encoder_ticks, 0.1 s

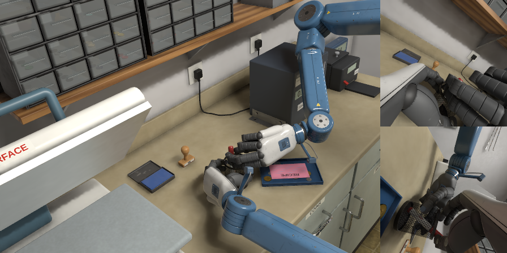R joints 75 53 -122 126 -37 -71 45, 694 -227 119, 86 -40 -31, 46 87 16, 36, tips 21 38 176, 34 95 178, 9 95 178, -14 57 93, -31 57 83. L joints 34 9 -45 73 92 -47 8, 697 -216 61, -47 -80 -37, -86 51 0, 74, tips 22 -18 176, 34 -112 178, 9 -114 178, -15 -61 80, -31 -59 72. Torso joints 495. Camera 756 730 861, 7 -84 -54, -100 -2 -9
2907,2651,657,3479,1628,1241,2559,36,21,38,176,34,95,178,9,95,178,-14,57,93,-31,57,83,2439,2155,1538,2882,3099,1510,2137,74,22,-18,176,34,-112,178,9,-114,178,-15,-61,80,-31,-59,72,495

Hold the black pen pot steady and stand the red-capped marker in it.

2928,2669,664,3513,1650,1242,2537,37,21,37,177,34,95,178,9,96,178,-14,57,93,-30,56,84,2439,2155,1537,2883,3098,1510,2138,59,21,-31,175,33,-106,177,9,-108,176,-15,-61,79,-31,-59,72,495
